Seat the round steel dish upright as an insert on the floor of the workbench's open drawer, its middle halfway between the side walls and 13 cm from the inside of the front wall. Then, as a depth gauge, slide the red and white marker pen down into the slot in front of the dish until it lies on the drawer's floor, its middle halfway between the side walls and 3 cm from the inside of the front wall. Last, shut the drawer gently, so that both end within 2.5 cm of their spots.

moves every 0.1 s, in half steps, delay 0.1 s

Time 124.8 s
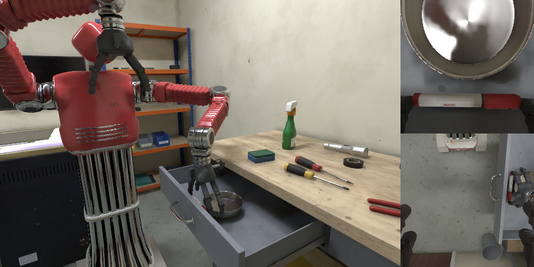C513 R448503403500600500588500548126t518426647i518574647m482574647r482426647e368459396 L504604420500600500548500412126t519589637i518411637m482427645r482573645e524519495

L500542500
L500536500
L498526501
L498516501
L498506501
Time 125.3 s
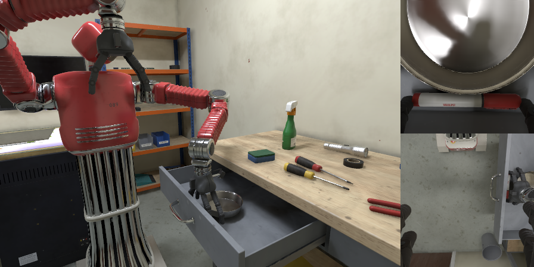C513 R448503403500600500588500548126t518426647i518574647m482574647r482426647e368459396 L504614420500600500548500412126t519589637i518411637m482427645r482573645e523523493

L499500503
hold
hold
L500498500m500510503r500490503
Lm500503501r500497501
Lm500499500r500501500
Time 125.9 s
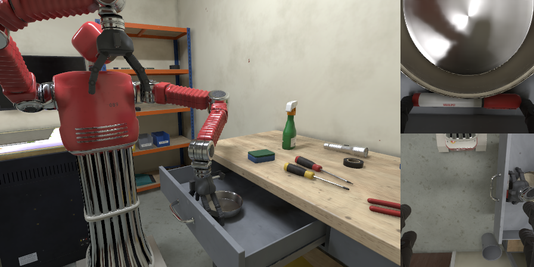C513 R448503403500600500588500548126t518426647i518574647m482574647r482426647e368459396 L504615420500600500548500412126t519589637i518411637m482427645r482573645e523524493

L499494503t500501499i500499499
L499480503i500498498m500499500r500501500e503486501
L500464500t500502498i500498498
L500450500m500499500r500501500
L499446503t500500501i500499500m500498500r500501501
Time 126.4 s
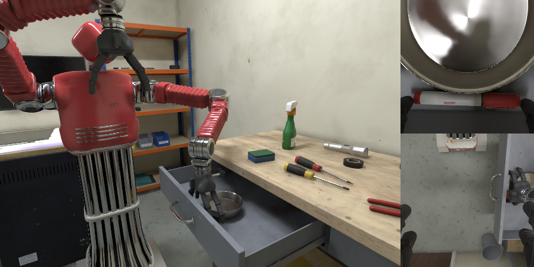C513 R448503403500600500588500548126t518426647i518574647m482574647r482426647e368459396 L504612420500600500548500412126t519590636i518410636m482425645r482575644e524521493

L498448501t500498502i500500501m500496499r500503500
L498462501t500497503i500501502m500494498r500505498
L500478500t500497502i500503502m500492495r500507495
L501490502t500497502i500503502m500494496r500507495
Lt500497502i500503502r500505497
